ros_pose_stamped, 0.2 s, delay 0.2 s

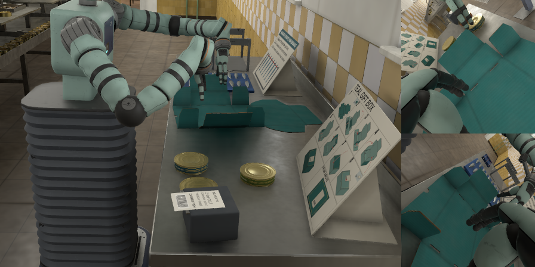R 427 -173 151, 13 6 -99, 1 100 6, 81, tips 13 -16 100, 18 84 106, 3 86 105. L 503 62 138, -1 -1 -100, -12 99 -1, 81, tips 13 17 100, 18 -87 104, 3 -87 105. Base. Camera 380 -1629 610, 3 92 -39, 100 -2 3
right_pose: {position: {x: 0.4265, y: -0.1727, z: 0.1513}, orientation: {x: 0.008, y: 0.997, z: 0.029, w: 0.067}}
right_gripper: {position: 0.0806}
right_thumb: {thumb_x: 0.0127, thumb_y: -0.0164, thumb_z: 0.1002}
right_index: {index_x: 0.0179, index_y: 0.0839, index_z: 0.1055}
right_middle: {middle_x: 0.0033, middle_y: 0.0859, middle_z: 0.1051}
left_pose: {position: {x: 0.5033, y: 0.0615, z: 0.1380}, orientation: {x: 0.060, y: -0.998, z: 0.006, w: 0.004}}
left_gripper: {position: 0.0806}
left_thumb: {thumb_x: 0.0129, thumb_y: 0.0168, thumb_z: 0.1002}
left_index: {index_x: 0.0178, index_y: -0.0868, index_z: 0.1045}
left_middle: {middle_x: 0.0034, middle_y: -0.0870, middle_z: 0.1050}
base: {forward: 0.0000, left: 0.0000, turn_left: 0.000}

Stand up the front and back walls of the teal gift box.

right_pose: {position: {x: 0.3803, y: -0.1317, z: 0.1011}, orientation: {x: -0.050, y: 0.993, z: 0.008, w: 0.103}}
right_gripper: {position: 0.0569}
right_thumb: {thumb_x: 0.0126, thumb_y: -0.0002, thumb_z: 0.1046}
right_index: {index_x: 0.0179, index_y: 0.0663, index_z: 0.1055}
right_middle: {middle_x: 0.0033, middle_y: 0.0669, middle_z: 0.1054}
left_pose: {position: {x: 0.5059, y: 0.0232, z: 0.0557}, orientation: {x: 0.056, y: -0.998, z: 0.001, w: 0.000}}
left_gripper: {position: 0.0773}
left_thumb: {thumb_x: 0.0128, thumb_y: 0.0052, thumb_z: 0.1042}
left_index: {index_x: 0.0178, index_y: -0.0839, index_z: 0.1049}
left_middle: {middle_x: 0.0034, middle_y: -0.0840, middle_z: 0.1050}
base: {forward: 0.0000, left: 0.0002, turn_left: 0.000}
